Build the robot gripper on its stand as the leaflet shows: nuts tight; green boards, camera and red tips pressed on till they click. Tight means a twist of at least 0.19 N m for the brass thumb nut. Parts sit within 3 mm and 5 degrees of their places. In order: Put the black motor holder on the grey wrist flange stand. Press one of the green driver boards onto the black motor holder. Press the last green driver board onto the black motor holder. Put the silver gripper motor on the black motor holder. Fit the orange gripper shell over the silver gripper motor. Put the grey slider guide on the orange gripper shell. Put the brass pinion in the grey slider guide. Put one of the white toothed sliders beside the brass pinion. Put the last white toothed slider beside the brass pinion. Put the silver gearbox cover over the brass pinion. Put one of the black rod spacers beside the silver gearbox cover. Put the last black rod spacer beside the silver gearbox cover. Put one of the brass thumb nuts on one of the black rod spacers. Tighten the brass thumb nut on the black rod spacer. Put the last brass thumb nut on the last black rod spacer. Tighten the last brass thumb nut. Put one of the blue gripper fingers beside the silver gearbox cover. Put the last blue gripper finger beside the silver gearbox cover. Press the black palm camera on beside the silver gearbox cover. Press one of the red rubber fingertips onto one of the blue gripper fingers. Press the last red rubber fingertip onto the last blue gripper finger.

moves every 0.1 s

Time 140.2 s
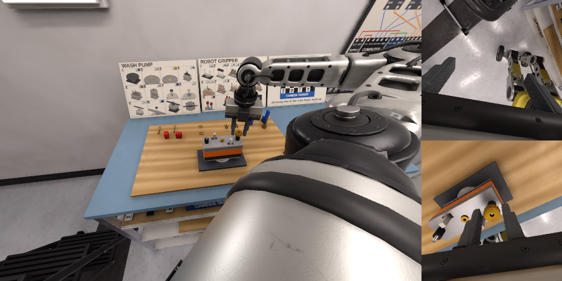C545 R524591347500600500600500497032e590528320 L393534197500600500563500578110e425496134 E449545

R500500500500442500500e500502500
R500500500500442500500
R500500500500442500500
R500500500500442500500
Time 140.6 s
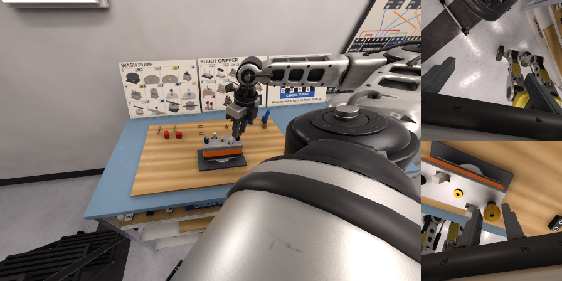C545 R524591347500600500566500575032e590527320 L393534197500600500563500578110e425496134 E449545

R500500500500442500500e502502499
R500500500500443500500
R499500500500443500500
R500500500500442500500
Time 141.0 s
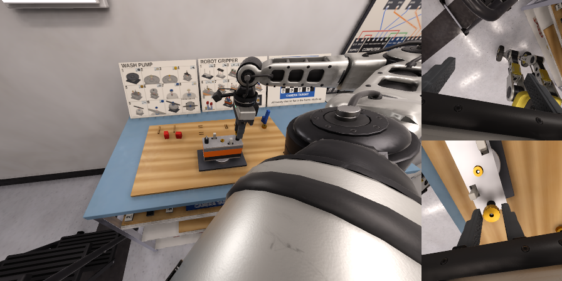C545 R524591347500600500474500597032e590527320 L393534197500600500563500578110e425496134 E449545

R500500500500442500500e500503500
R500500500500442500500
R500500500500442500500
R501500499499442500500
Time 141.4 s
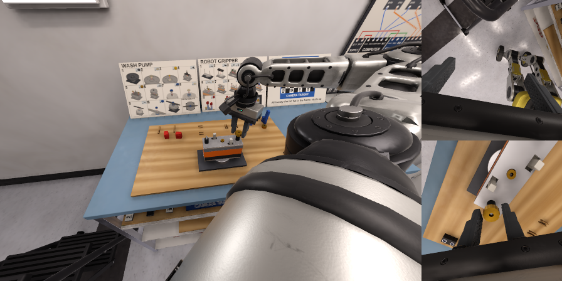C545 R524591347500600500414500551032e590528319 L393534197500600500563500578110e425496134 E449545

R500500499499442500500
R500500500500442500500e499503501
R500500500500442500500
R500500501500442500500
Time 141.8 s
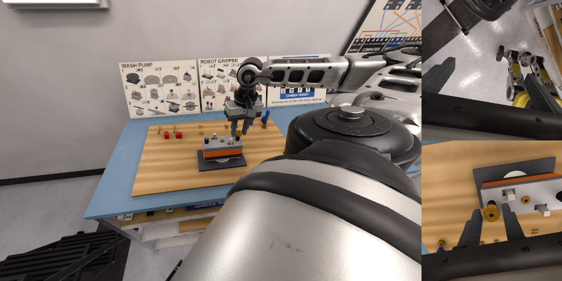C545 R524591347500600500406500467032e590529319 L393534197500600500563500578110e425496134 E449545

R500500500500442500500
R500500500500446500480
R500500500500468500500
R500500500500495500500
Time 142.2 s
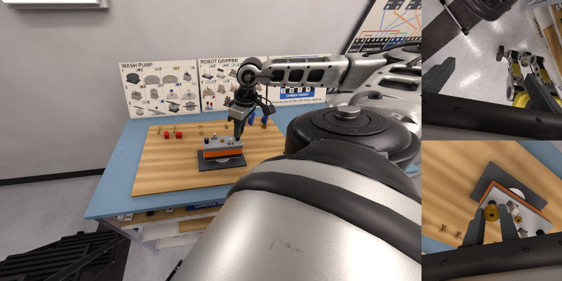C545 R524591347500600500441500419023e590528319 L393534197500600500563500578110e425496134 E449545

R500500500500524500500e500503500
R500500500500546500500
R500500500500556500500
R500500500500558500500
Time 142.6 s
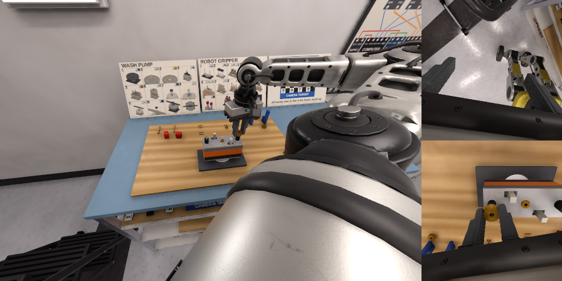C545 R524591347500600500403500474022e590528319 L393534197500600500563500578110e425496134 E449545

R500500500500558500500e500502500
R500500500500558500500
R499500500500558500500
R499500500500558500500
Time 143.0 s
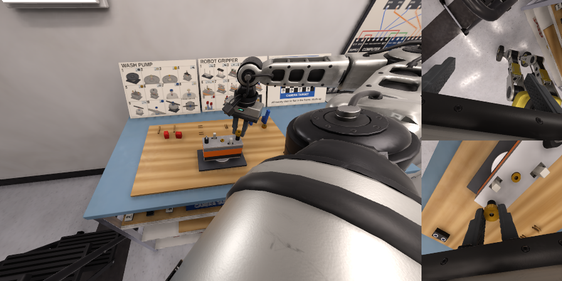C545 R524591347500600500418500558022e590528319 L393534197500600500563500578110e425496134 E449545

R499500500500558500500
R499500500500558500500e501503500
R499500500500558500500
R499500500500558500500
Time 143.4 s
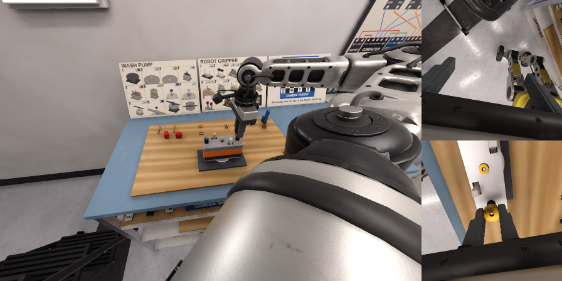C545 R524591347500600500492500600022e590528319 L393534197500600500563500578110e425496134 E449545

R499500500500558500500
R499500500500558500500
R499500500500558500500e501502500
R499500500500558500500
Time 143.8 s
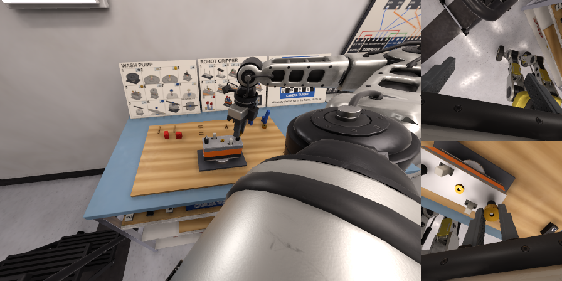C545 R524591347500600500572500570022e590528319 L393534197500600500563500578110e425496134 E449545

R499500500500558500500
R499500500500558500500
R500500500500558500500e500501500
R500499500500558500500
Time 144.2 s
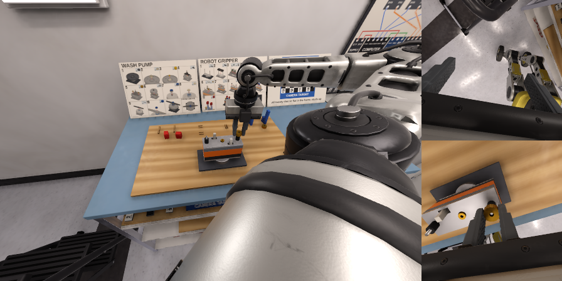C545 R524591347500600500599500490022e590528319 L393534197500600500563500578110e425496134 E449545

R500499500500558500500
R500499500500558500500
R500499500500558500500e500501500
R500499500500558500500
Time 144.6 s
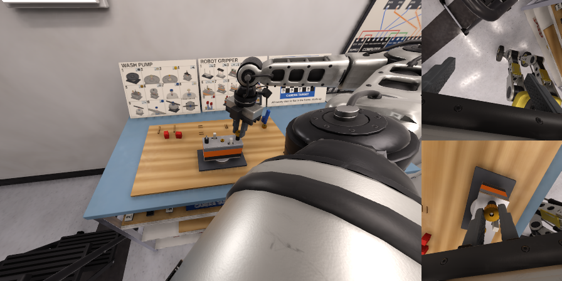C545 R524591347500600500556500417022e590527319 L393534197500600500563500578110e425496134 E449545

R500499500500558500500
R500499500500554500500e499502501
R500499500500534500500
hold
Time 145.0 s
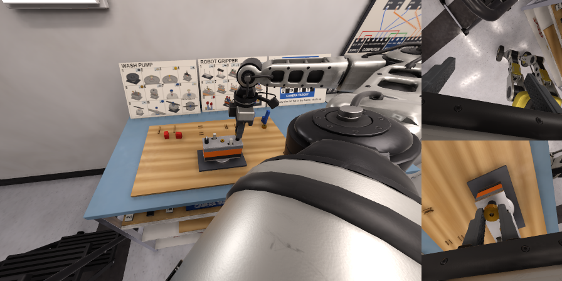C545 R524591347500600500496500400022e590528319 L393534197500600500563500578110e425496134 E449545

hold
hold
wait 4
R500498500500499500510
R500498500500494500500
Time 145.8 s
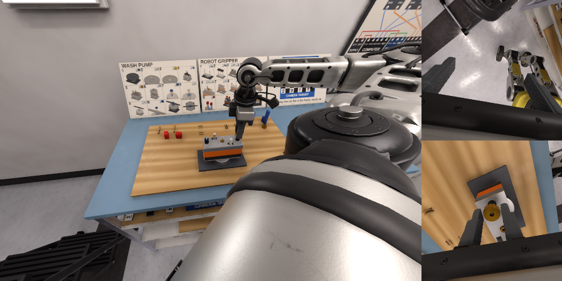C545 R524591347500600500498500400032e590528319 L393534197500600500563500578110e425496134 E449545

R500499500500474500500
R501501500500454500500
R500500500500444500500
R500500500500442500500e500502500
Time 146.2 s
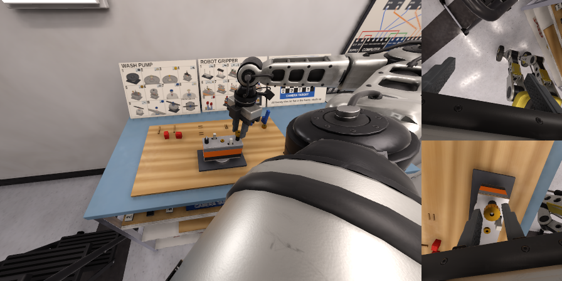C545 R524591347500600500562500421032e590527319 L393534197500600500563500578110e425496134 E449545

R500500500500442500500
R500500500500442500500
R500500500500442500500
R500500500500442500500e499502501
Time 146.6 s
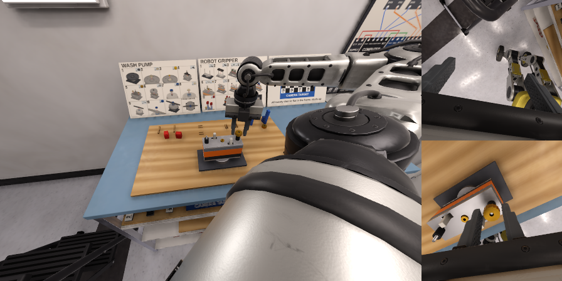C545 R524591347500600500600500497032e590527319 L393534197500600500563500578110e425496134 E449545

R500500500500442500500
R500500500500442500500
R500500500500442500500
R499500500500443500500e499502501
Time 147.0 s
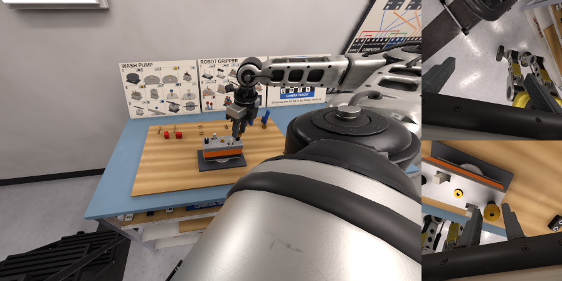C545 R524591347500600500566500575032e590528320 L393535197500600500563500578110e425496134 E449545

R500500500500443500500
R500500500500442500500
R500500500500442500500
R500500500500442500500e500502500
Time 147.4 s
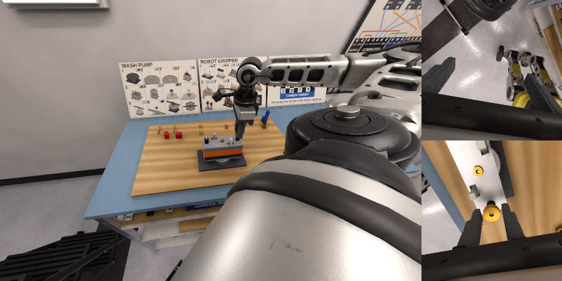C545 R524591347500600500485500599032e590528320 L393534197500600500563500578110e425496134 E449545

R500500500500442500500
R500500500500442500500
R501500499499442500500
R500500499499442500500e502502499
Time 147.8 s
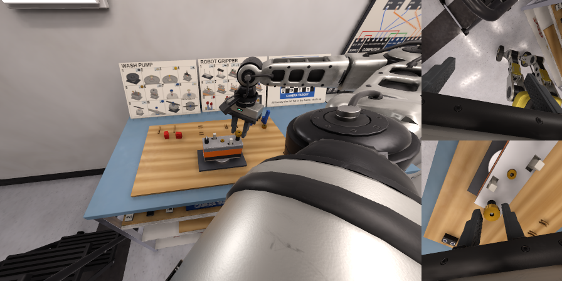C545 R524591347500600500414500551032e590528319 L393534197500600500563500578110e425496134 E449545

R500500500500442500500
R500500500500442500500
R500500500500442500500
R500500500500442500500
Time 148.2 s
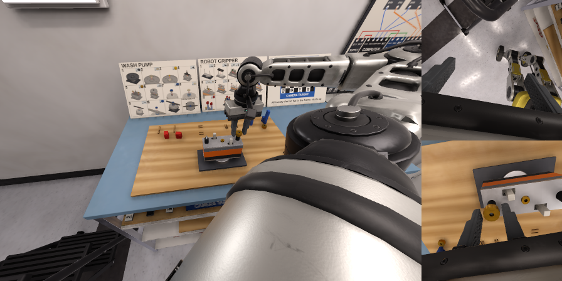C545 R524591347500600500410500457032e590527319 L393534197500600500563500578110e425496134 E449545

R500500500500442500500e499503501
R500500500500447500480
R500500501500468500500
R500500500500494500500
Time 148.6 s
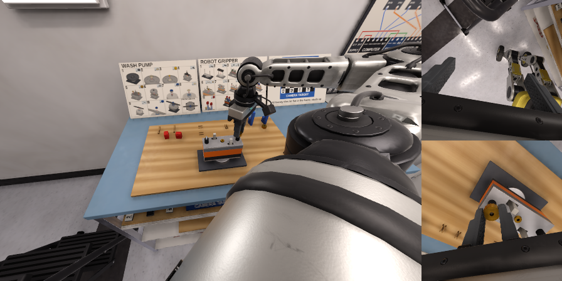C545 R524591347500600500441500419022e590528319 L393534197500600500563500578110e425496134 E449545

R500500500500524500500
R500500500500547500500
R500500500500556500500
R500500499500558500500e500502500
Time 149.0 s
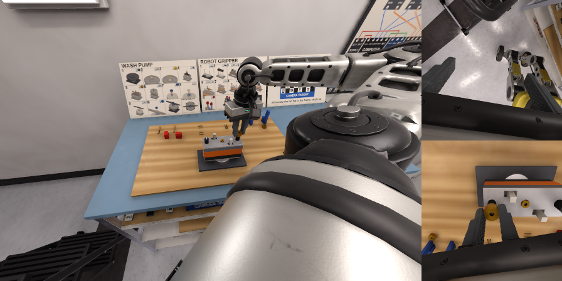C545 R524591347500600500401500485022e590528319 L393534197500600500563500578110e425496134 E449545

R500500499500558500500
R500500499500558500500
R500500500500558500500
R500500500500558500500e500501500
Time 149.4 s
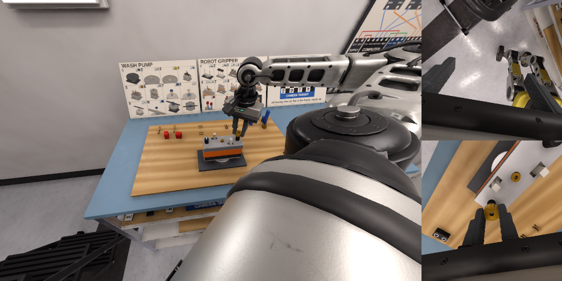C545 R524591347500600500419500558022e590527319 L393534197500600500563500578110e425496134 E449545

R500500500500558500500
R499500500500558500500
R499500500500558500500e500503501
R499500500500558500500
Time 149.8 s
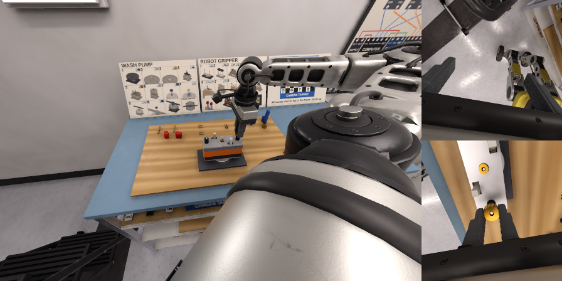C545 R524591347500600500493500600022e590528319 L393534197500600500563500578110e425496134 E449545

R499500500500558500500
R499500500500558500500
R500500500500558500500
R500500500501558500500
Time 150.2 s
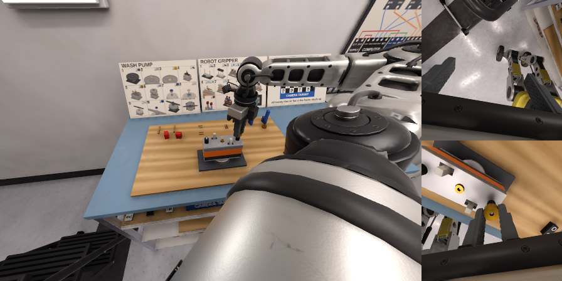C545 R524591347500600500572500569022e590528320 L393534197500600500563500578110e425496134 E449545

R500500501501558500500e500502500
R500500501500558500500
R500500501500558500500
R500500501500558500500
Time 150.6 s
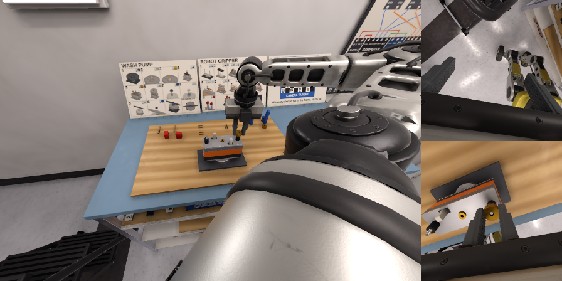C545 R524591347500600500599500489022e590528320 L393534197500600500563500578110e425496134 E449545

R500500500501558500500e500503500
R500500500501558500500
R500500500500558500500
R500500500500558500500
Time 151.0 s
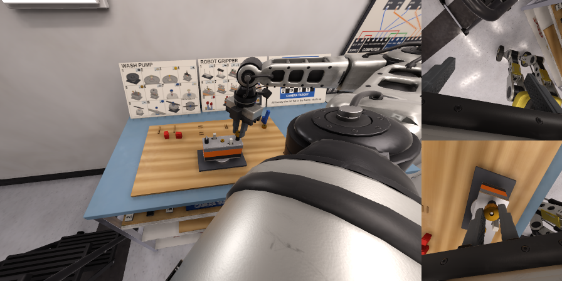C545 R524591347500600500555500417022e590528319 L393534197500600500563500578110e425496134 E449545

R500500500500558500500
R500499500500554500500
R500499500500533500500e502502499
R500499500500512500500
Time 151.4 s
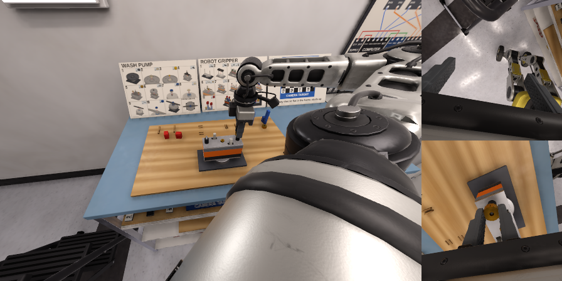C545 R524591347500600500496500400022e590528319 L393534197500600500563500578110e425496134 E449545

hold
hold
R500499500500498500510
R500499500500494500500
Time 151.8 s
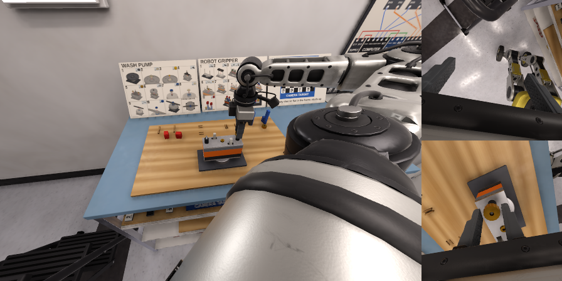C545 R524591347500600500498500400032e590528320 L393534197500600500563500578110e425496134 E449545

R501500500500475500500
R501501500500454500500
R500500500500444500500
R499500500500443500500e501503500
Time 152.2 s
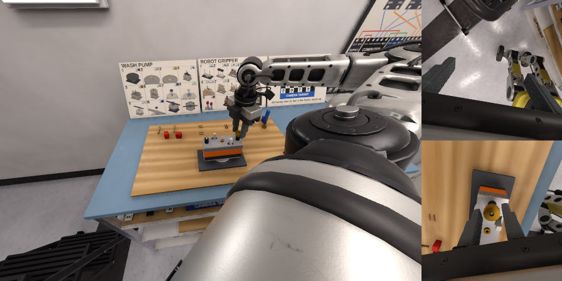C545 R524591347500600500561500421032e590527319 L393534197500600500563500578110e425496134 E449545

R500500500500443500500
R500500500500443500500
R500500500500443500500
R500500500500443500500
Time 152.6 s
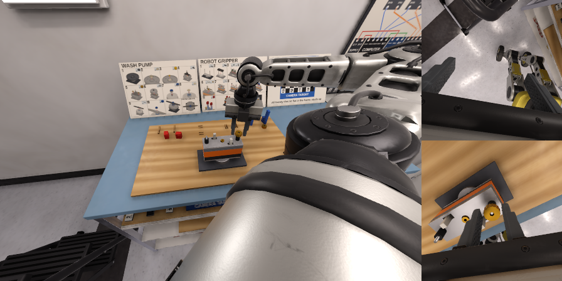C545 R524591347500600500600500495032e590528319 L393534197500600500563500578110e425496134 E449545

R500500500500443500500e500501500
R500500500500443500500
R500500500500443500500
R500500500500443500500e500501500
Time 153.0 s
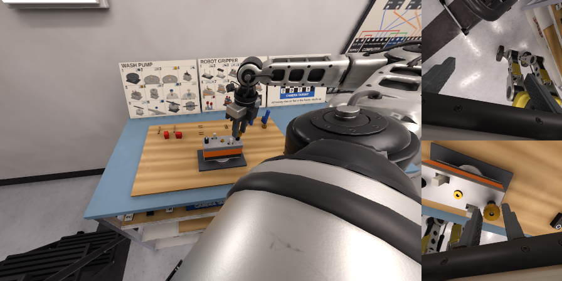C545 R524591347500600500569500572032e590527319 L393534197500600500563500578110e425496134 E449545

R500500500500443500500
R500500500500442500500
R500500500500442500500
R500500500500443500500e500502500
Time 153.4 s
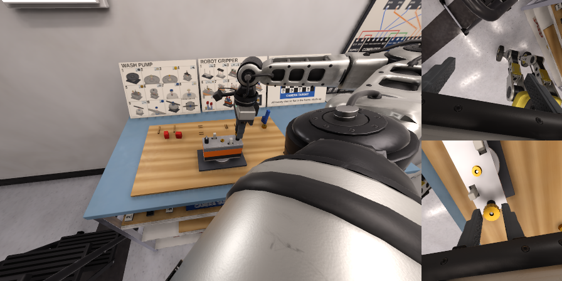C545 R524591347500600500489500599032e590527319 L393534197500600500563500578110e425496134 E449545

R500500500500443500500
R499500500500443500500
R500500499500443500500
R500500500500447500480e500501500
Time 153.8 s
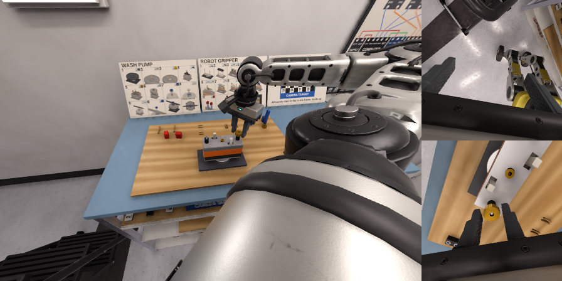C545 R524590347500600500418500557032e590527319 L393534197500600500563500578110e425496134 E449545

R500500500500468500500
R500500500500494500500
R500500500500524500500
R500500500500546500500
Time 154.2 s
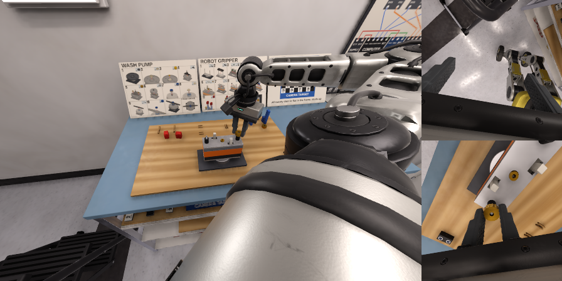C545 R524591347500600500422500563023e590527319 L393534197500600500563500578110e425496134 E449545

R500500500500555500500e499502501
R500500500500556500500
R500500500500556500500
R500500500500556500500
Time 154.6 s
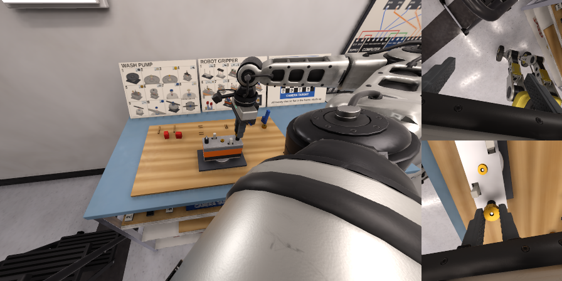C545 R524591347500600500506500600023e590527319 L393534197500600500563500578110e425496134 E449545

R500500500500557500500e499502501
R500500500500557500500
R500500500500556500500
R500500500500556500500
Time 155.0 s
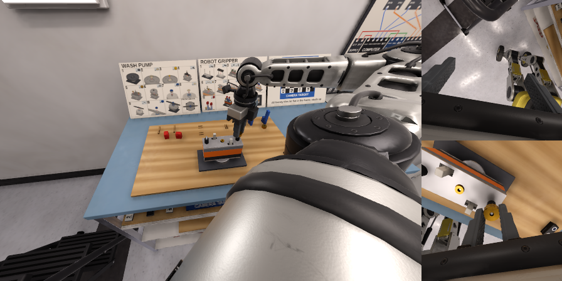C545 R524591347500600500572500569023e590528320 L393534197500600500563500578110e425496134 E449545

R500500500500557500500e500502500
R500500500500557500500
R500500500500556500500
R500500500500556500500
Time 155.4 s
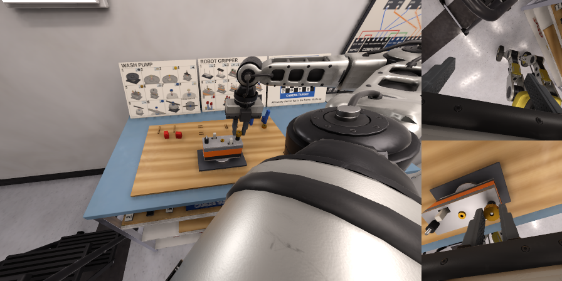C545 R524591347500600500600500491023e590528320 L393534197500600500563500578110e425496134 E449545

R500500500500557500500
R500499500500553500500e500502500
R500499500500533500500
hold
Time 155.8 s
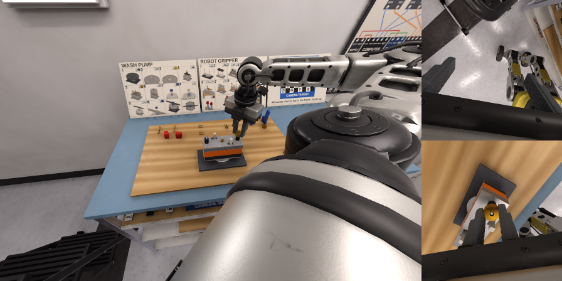C545 R524591347500600500577500436022e590528319 L393534197500600500563500578110e425496134 E449545

R500499500500502500500
hold
R500499500500503500500
R500499500500514500500
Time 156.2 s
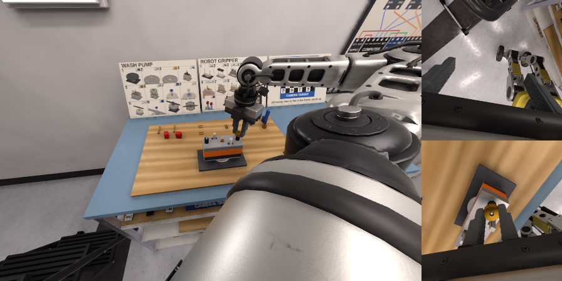C545 R524591347500600500574500433022e590528319 L393534197500600500563500578110e425496134 E449545

R500499500500525500500
R500499500500530500500
R500499500500529500500
R500499500500518500500
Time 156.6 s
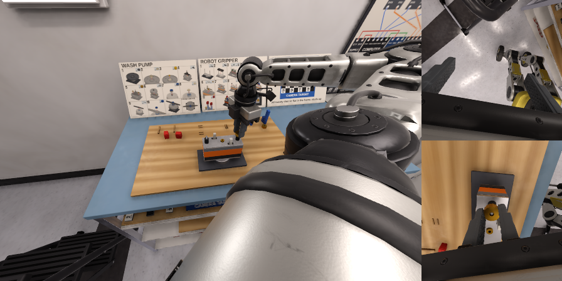C545 R524591347500600500542500409022e590527319 L393534197500600500563500578110e425496134 E449545

R500499500500507500500
hold
hold
R500500500500501500512
hold
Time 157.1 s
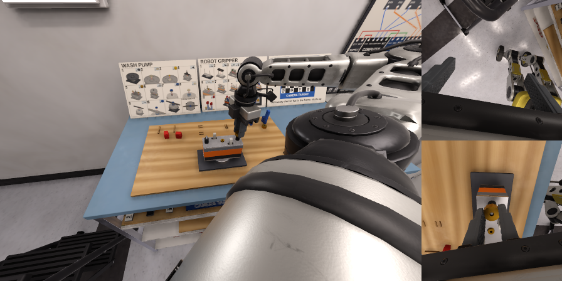C545 R524591347500600500540500408030e590527319 L393534197500600500563500578110e425496134 E449545

hold
hold
R500495500
R501487501500499500500
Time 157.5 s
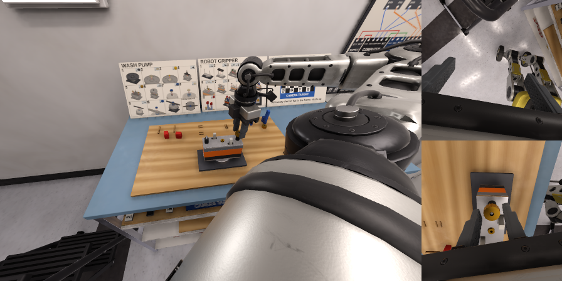C545 R524590347500600500539500408034e590527319 L393534197500600500563500578110e425496134 E449545

R511488511500491500511e504504495
R527498529500479499500e506502492
R537511540500471500500
R539522542500469500500
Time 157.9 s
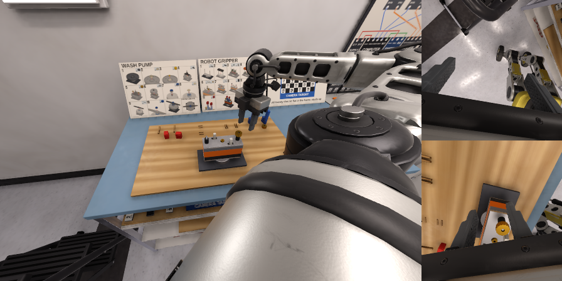C545 R534589358500600499562500422045e593527316 L393534197500600500563500578110e425496134 E449545

R539527542501469500500
R539529542501468500500
R539529542500468499500
R538529542500469499500e490509514
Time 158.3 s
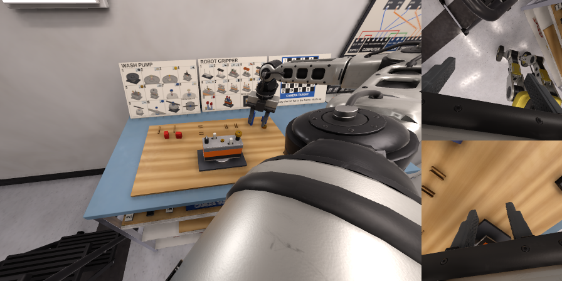C545 R551601376500600499591500459045e590528319 L393534197500600500563500578110e425496134 E449545

R538530541501469500500
R538530542501469500500
R534526537501472500500
R525519528501479500500
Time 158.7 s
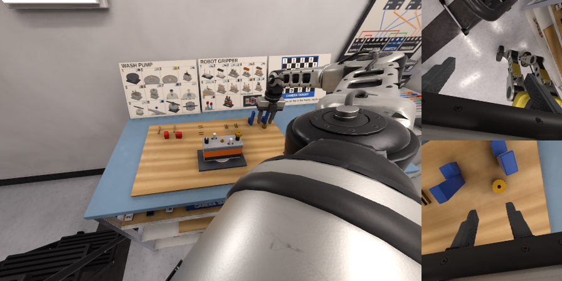C545 R567613393500600499600500502045e582533328 L393534197500600500563500578110e425496134 E449545

R515511517501488499500
R506505507501495499500
hold
hold
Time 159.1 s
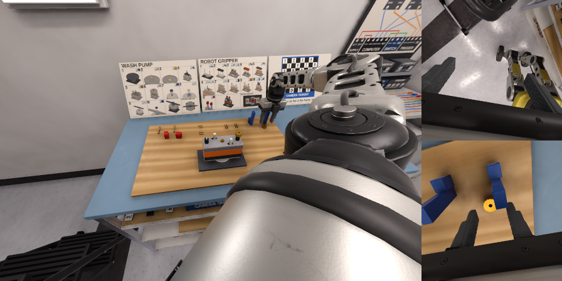C545 R571616398500600500599500514045e579534331 L393534197500600500563500578110e425496134 E449545

hold
hold
R500501500
hold
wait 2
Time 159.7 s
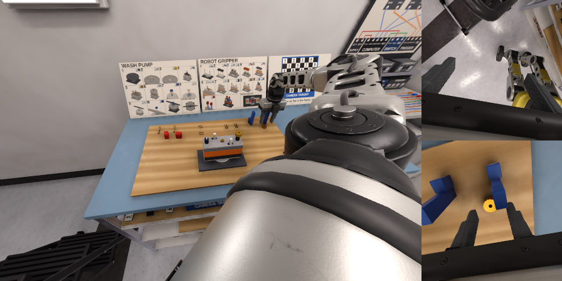C545 R571617398500600500599500513045e579534331 L393534197500600500563500578110e425496134 E449545

R498509500
R498516500
R499515500
R500511500
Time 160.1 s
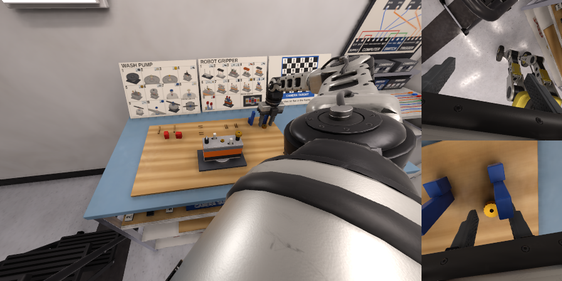C545 R570621398500600500599500513045e577535333 L393534197500600500563500578110e425496134 E449545

R499508500
R500506500
hold
hold
